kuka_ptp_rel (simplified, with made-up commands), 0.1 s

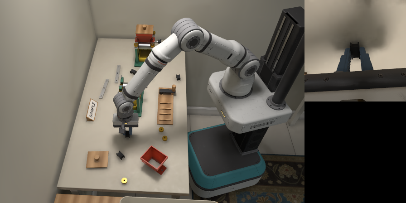R joints -8 46 93 -1 41 -67, 638 65 25, 0 0 -100, 97 -26 0, 19. Torso joints 482. Base. Camera 711 799 1142, -16 -61 -77, -96 26 -1

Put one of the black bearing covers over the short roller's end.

PTP_REL {A1 -0.01, A2 -0.80, A3 0.24, A4 0.03, A5 0.54, A6 -0.02}
GRIP(11.1)
